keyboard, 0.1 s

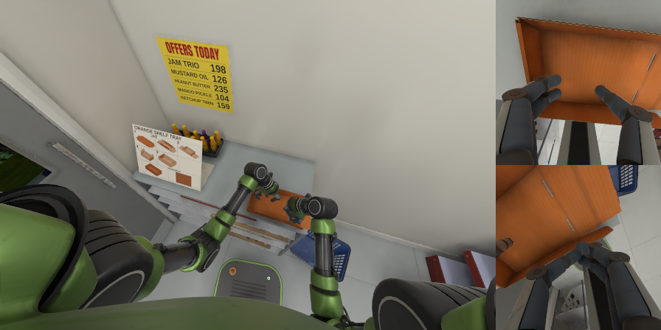R 204 767 248, 2 100 -2, 74 -3 -68, 0, tips 0 -5 143, 12 6 145, -12 5 146. L 93 795 354, -2 100 2, 96 3 -29, 50, tips 0 34 145, 12 -33 146, -12 -33 146. Base. Camera 862, 0 82 58, 100 0 0

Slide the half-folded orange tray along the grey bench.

R> thumb 0 7 -7 index 0 -6 -5 middle 0 -7 -5 L> d1 f12 s1
